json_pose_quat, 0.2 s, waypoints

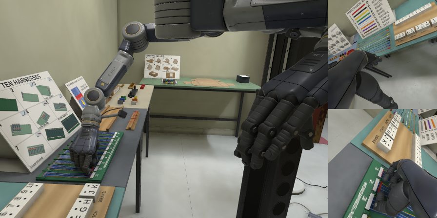R 554 -74 4, 0 0 -100, 36 93 0, 14, tips 17 26 107, 18 68 108, 6 43 74, -10 40 65, -22 39 59. L 302 381 274, 0 0 -100, -100 0 0, 96, tips 15 12 123, 21 -106 124, 4 -106 125, -13 -107 122, -28 -104 102. Base. Camera 559 603 411, -33 -90 -28, -94 33 4
{"right": {"position": [0.554, -0.074, 0.004], "rotation": [0.001, 0.186, 0.983, -0.001], "gripper": 0.014, "thumb": [0.017, 0.026, 0.107], "index": [0.018, 0.068, 0.108], "middle": [0.006, 0.043, 0.074], "ring": [-0.010, 0.040, 0.065], "little": [-0.022, 0.039, 0.059]}, "left": {"position": [0.302, 0.381, 0.274], "rotation": [0.000, 0.707, -0.707, -0.001], "gripper": 0.096, "thumb": [0.015, 0.012, 0.123], "index": [0.021, -0.106, 0.124], "middle": [0.004, -0.106, 0.125], "ring": [-0.013, -0.107, 0.122], "little": [-0.028, -0.104, 0.102]}, "base": [0.000, 0.000, 0.000]}

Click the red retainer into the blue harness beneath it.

{"right": {"position": [0.562, -0.077, 0.004], "middle": [0.006, 0.043, 0.075], "ring": [-0.010, 0.040, 0.066], "little": [-0.021, 0.039, 0.058]}}
